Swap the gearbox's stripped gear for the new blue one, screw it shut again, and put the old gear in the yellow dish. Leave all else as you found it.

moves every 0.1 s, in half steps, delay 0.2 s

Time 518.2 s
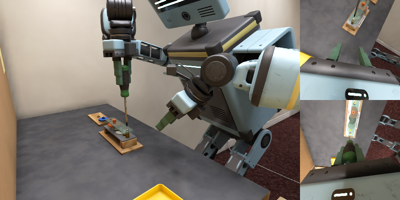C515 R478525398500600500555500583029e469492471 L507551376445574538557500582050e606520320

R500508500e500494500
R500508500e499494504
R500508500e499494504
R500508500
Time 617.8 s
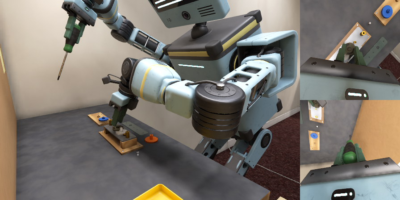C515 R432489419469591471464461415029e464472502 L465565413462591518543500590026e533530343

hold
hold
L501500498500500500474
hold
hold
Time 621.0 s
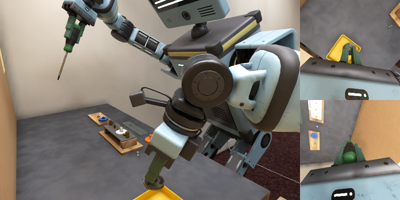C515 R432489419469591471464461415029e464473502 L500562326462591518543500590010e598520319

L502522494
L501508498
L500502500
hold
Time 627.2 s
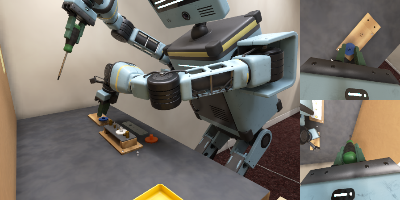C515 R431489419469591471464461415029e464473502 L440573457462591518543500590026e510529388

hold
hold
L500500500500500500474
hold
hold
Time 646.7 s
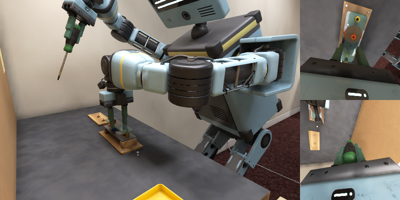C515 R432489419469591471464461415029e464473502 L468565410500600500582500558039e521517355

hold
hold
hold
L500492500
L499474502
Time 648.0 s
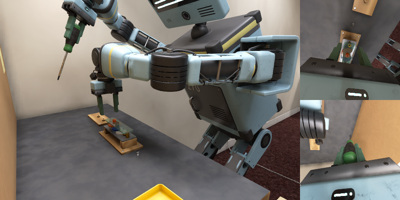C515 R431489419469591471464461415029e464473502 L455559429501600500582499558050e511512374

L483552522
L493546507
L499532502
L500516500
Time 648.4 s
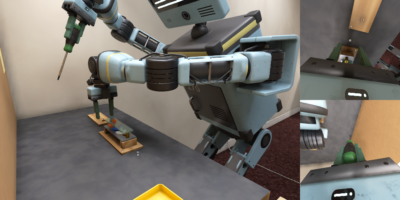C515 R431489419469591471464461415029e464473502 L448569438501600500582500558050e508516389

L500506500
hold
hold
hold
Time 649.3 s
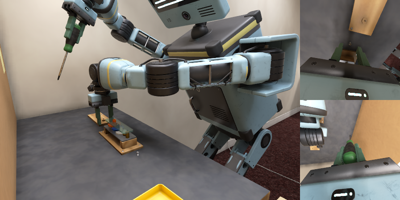C515 R432489419469591471464461415029e464473502 L448574438501600500582500558035e508519389

L500508500
hold
hold
hold
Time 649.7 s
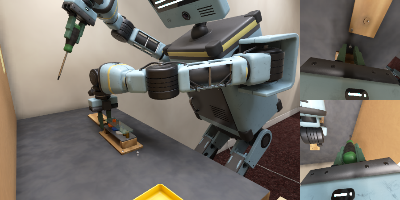C515 R432489419469591471464461415029e464473502 L448579438500600500582500558022e508521389

L501500498500500500478
hold
L500500500
hold
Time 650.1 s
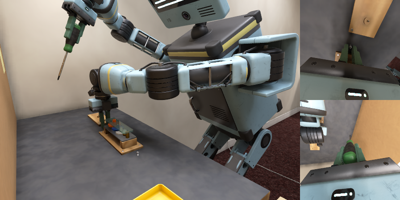C515 R432489419469591471464461415029e464473502 L448579438500600500582500558009e508522389

L500488500
L500470500
L500446500
L500424500
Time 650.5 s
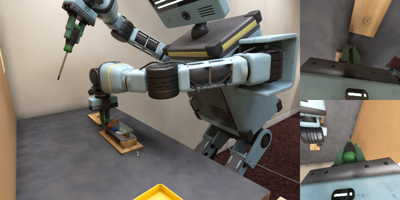C515 R431489419469591471464461415029e464473502 L448577438500600500582500558008e508521389

L509424487
L527442463
L538466446
L539488444
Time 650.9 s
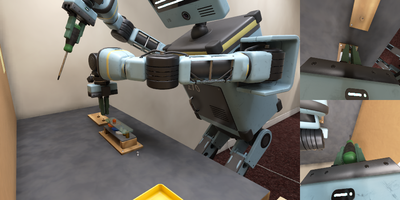C515 R431489419469591471464461415029e464473502 L450562436500600500582500558008e508514387

L529504459
L517516478
L506516492
L499510497
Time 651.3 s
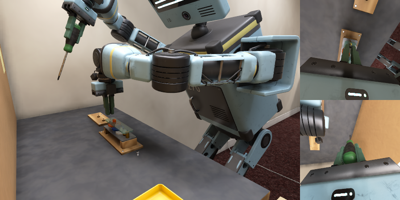C515 R432489419469591471464461415029e464473502 L457560425500600500582500558008e512513373

hold
hold
hold
L502502501
L502504501
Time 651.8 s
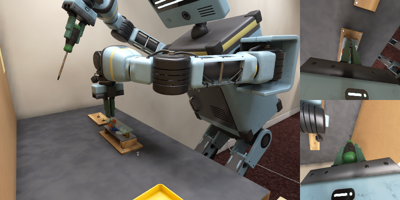C515 R432489419469591471464461415029e464473502 L457562425501600500582500558008e512514371

L500506500
L500508500
hold
hold
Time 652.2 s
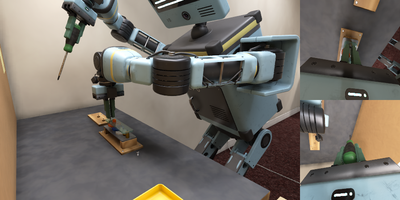C515 R432489419469591471464461415029e464473502 L458563425500600500582500558008e512514371

hold
L500502500
L500504500
L500504500
L500504500500504500500
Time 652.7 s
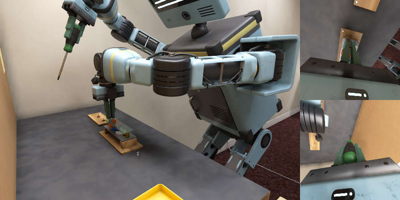C515 R432489419469591471464461415029e464473502 L458564425500600500582500558008e512515371

L500502500502522501500
L498502499502544501500
L498502499500554500500
L497502501500550500500
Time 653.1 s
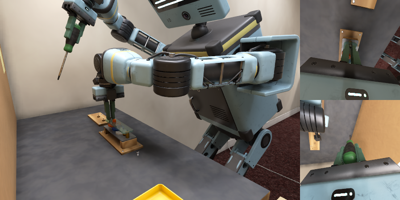C515 R432489419469591471464461415029e464473502 L458564425500600500590500543008e513515371

L500502500500530500500
L500502500
L500502500500502500500
hold
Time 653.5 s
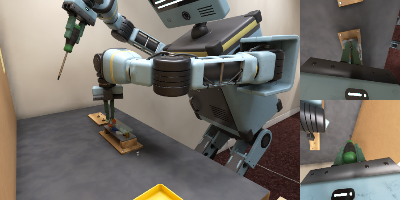C515 R431489419469591471464461415029e464473502 L457564425500600500598500520008e513515371

L500502500500500500514
hold
hold
hold
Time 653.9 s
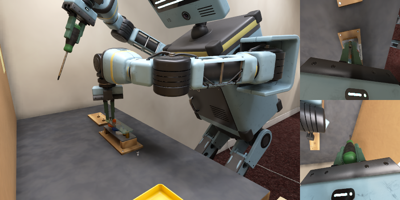C515 R432489419469591471464461415029e464473502 L457564425500600500598500519022e513515371

L500496500500498500500
L504480493500494500500
L512464482500488500500
L533472454500484500500
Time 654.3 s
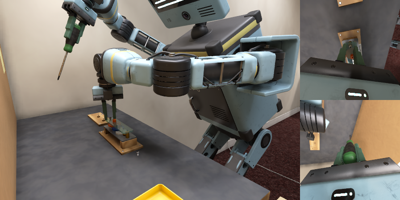C515 R431489419469591471464461415029e464473502 L458563424500600500598500521022e513514370

L551490431500480500500
L560500417500478500500
L562500414498478499500
L564500415499478497500
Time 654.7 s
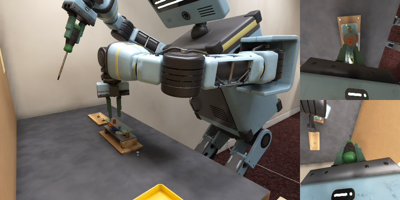C515 R432489419469591471464461415029e464473502 L467559411499600500594501535022e521513355

L562500417501478498500
L561502416500478500500
L557508421498480499500
L543530442499484497500
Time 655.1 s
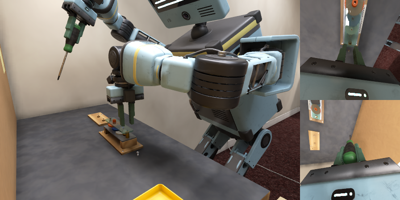C515 R431489419469591471464461415029e464473502 L481559392499600500586500551022e536515338

L526552464501490498500
L511552483
L503540495
L502522501
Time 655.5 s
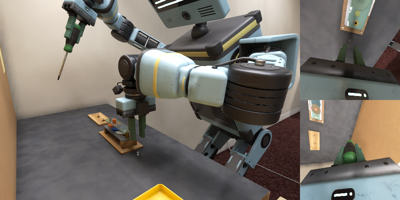C515 R432489419469591471464461415029e464473502 L488568383500600500582500558022e546520332

L500510500
hold
hold
hold
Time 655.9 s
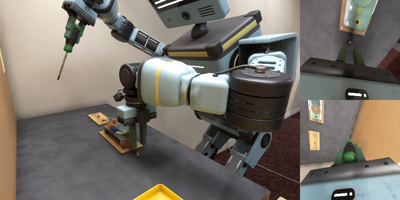C515 R432489419469591471464461415029e464473502 L488571382500600500582500558022e546521332

L499516502
L496532502
L499534502
L500526500
L500516500e500500500
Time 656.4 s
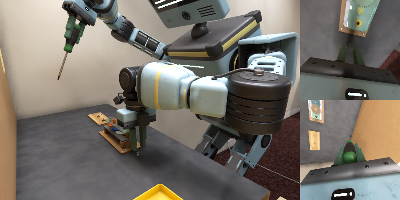C515 R432489419469591471464461415029e464473502 L487575383500600500582499557022e546523332

L500508500
hold
hold
hold
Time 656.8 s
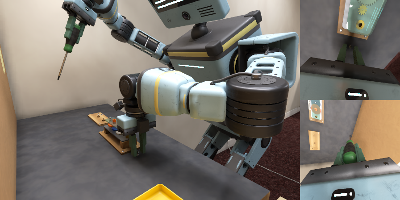C515 R432489419469591471464461415029e464473502 L487579383500600500582500557022e546524332

L500500500500500500478
hold
hold
hold
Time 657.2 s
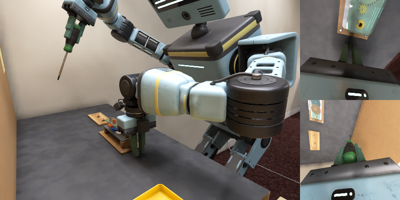C515 R432489419469591471464461415029e464473502 L487579383500600500582500557008e546524332

L500488500
L500470500
L500446500
L500424500
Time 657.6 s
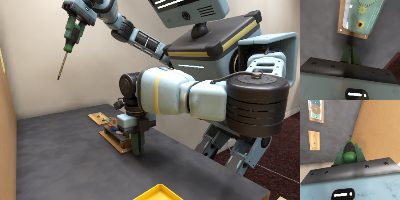C515 R431489419469591471464461415029e464473502 L487577383500600500582500557008e546524332

L491424513
L475442538
L462468554
L460488557
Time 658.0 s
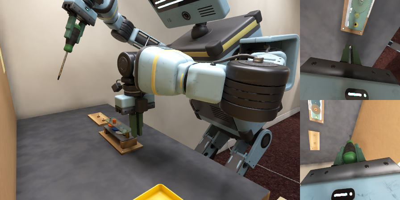C515 R432489419469591471464461415029e464473502 L485560387500600500582499558008e541516334

L470504545
L485516523
L494516508
L497510501
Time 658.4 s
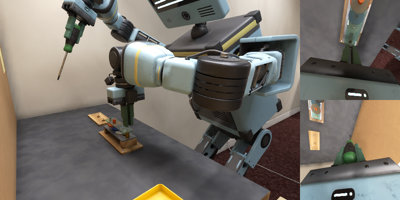C515 R431489419469591471464461415029e464473502 L478560396501600500582499557008e532516342

hold
hold
hold
L502502501
L502504501
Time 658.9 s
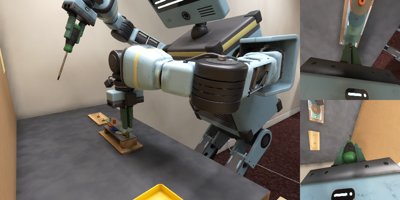C515 R432489419469591471464461415029e464473502 L478562396500600500582500557008e532516342

L500508500
L500508500
hold
hold
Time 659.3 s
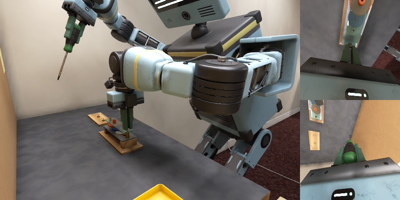C515 R432489419469591471464461415029e464473502 L478563396500600500582499557008e532517342

hold
L500502500
L500504500
L500506500
L502504501500504500500
L502502501500522500500
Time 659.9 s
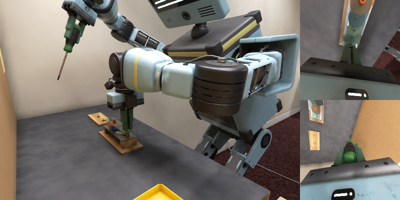C515 R431489419469591471464461415029e464473502 L478564396500600500582500558008e532517342

L500502500500544500500
L500502500500554500500
L500502500500552500500e500492500
L502502501500532500500
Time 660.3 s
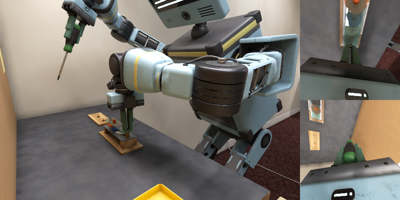C515 R431489419469591471464461415029e464473502 L478564396500600500592500538008e532517342

hold
hold
hold
L500500500500500500500
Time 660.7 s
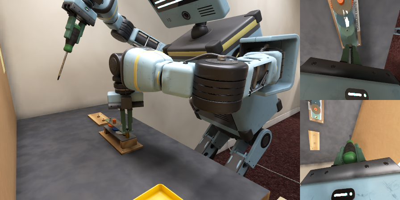C515 R431489419469591471464461415029e464472502 L478564396499600500598501520008e532516342

hold
hold
hold
L500500500500500500522
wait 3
L500498500
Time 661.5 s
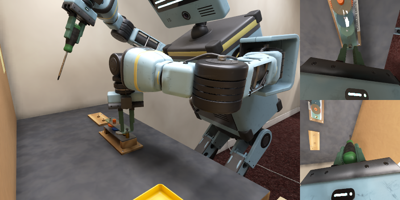C515 R432489419469591471464461415029e464472502 L478564396499600500598501520030e532516342

R505504503503494499500 L503480499501500498500
R511510505507486500500 L504460498503498499500
R520518506512478501500 L514460493508490506500
R523522508514470500500 L528474483517480511500
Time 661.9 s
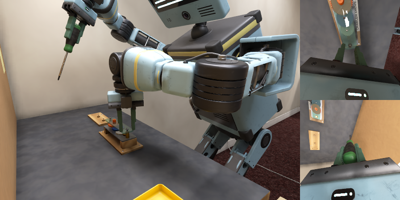C515 R432489419470591472467462414029e464473503 L478561396500600501598500520030e533514341

R525524509516466498500 L537486477520476513500
R527526510516466498500 L537492477522476514500
R532528509516466501500 L536494478523474513500
R531528508517466499500 L537496477523474513500
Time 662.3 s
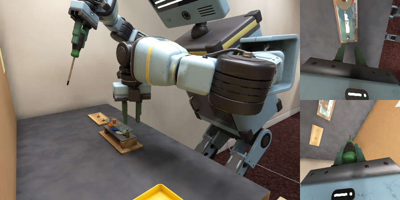C515 R437494421475594475484471406029e463474503 L483556393492599510595504532030e542515334

R529528507516466498500 L537494477522476514500
R530528505516466498500 L537494477522476514500
R528528509514466497500 L536494478522474514500
R528528512512466496500 L535494475524474514500
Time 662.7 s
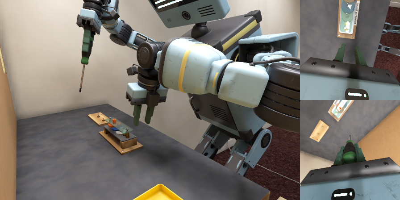C515 R444501423482597482513484402029e461478504 L492554387476594525584507553030e565520323

R528530512512466496500 L535494475524474514500
R528530509512466496500 L535492475522474514500
R528530509511464495500 L534492474520476513500
R526530508512464493500 L533492476520478513500
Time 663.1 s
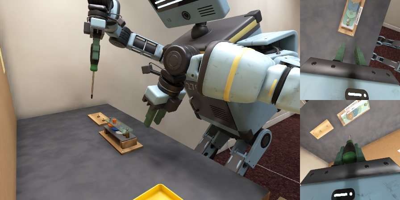C515 R450507425488598487535492407029e460480504 L499553382462586534573505568030e582521319

R524530507512464493500e501498498 L527494482517482511500
R529530507511464495500e504488501 L518496488513488506500
R521532504511466495500e499504497 L509498494508494503500
R513536502509468494500e495516489 L502500497502498501500
